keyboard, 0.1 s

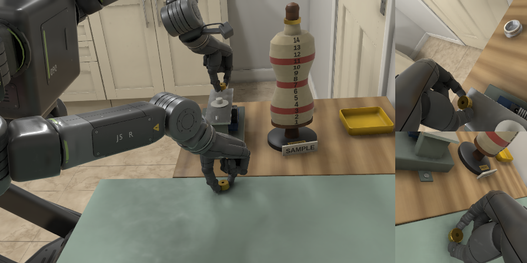R 2 503 700, 0 100 0, 78 0 62, 12, tips 15 27 125, 15 63 126, 6 45 65, -10 42 57, -21 41 53. L 17 417 995, 0 100 0, -60 0 -80, 8, tips 15 -31 124, 15 -64 125, 6 -44 64, -10 -42 57, -22 -41 52. Base. Camera 518, -5 48 88, 99 10 0

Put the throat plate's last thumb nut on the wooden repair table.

R> r9 z5 thumb 0 -2 0 index 0 3 0 middle 0 0 1 ring 0 0 1 little 0 0 1 L> x8 little 0 -1 0
